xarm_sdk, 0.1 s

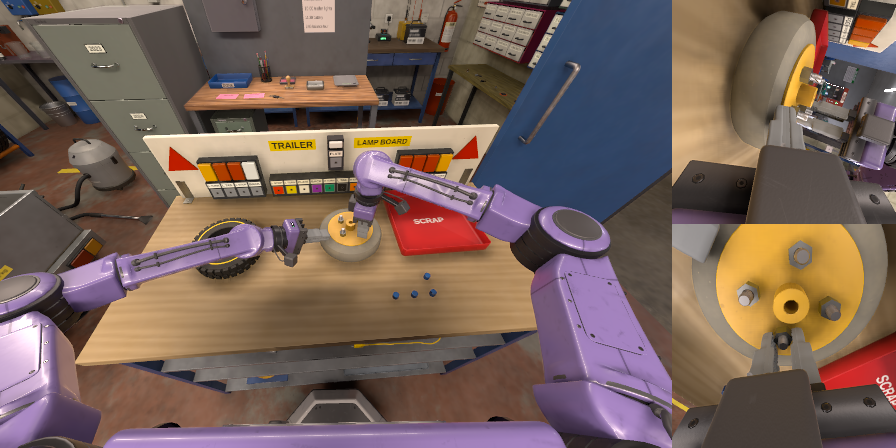R 547 -87 75, 0 0 -100, 94 -33 0, 18. L 538 27 67, 38 -85 -36, 14 -33 93, 0. Base. Head -1 48. Camera 128 -1 569, 67 -1 -74, -1 -100 0
right.set_servo_cartesian([546.8, -86.7, 74.8, 179.9, -0.1, 70.8])
right.set_gripper_position(166)
left.set_servo_cartesian([538.4, 27.0, 66.6, 111.3, -0.2, 23.7])
left.set_gripper_position(0)
base.move(0.0, 0.0, 0.0)
head.move(-0.8, 48.1)

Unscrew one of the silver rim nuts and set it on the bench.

right.set_servo_cartesian([552.0, -86.2, 74.7, 180.0, -0.1, 106.3])
right.set_gripper_position(3)
left.set_servo_cartesian([537.9, 27.0, 60.5, 112.1, -0.2, 23.6])
base.move(-0.1, 0.0, 0.0)
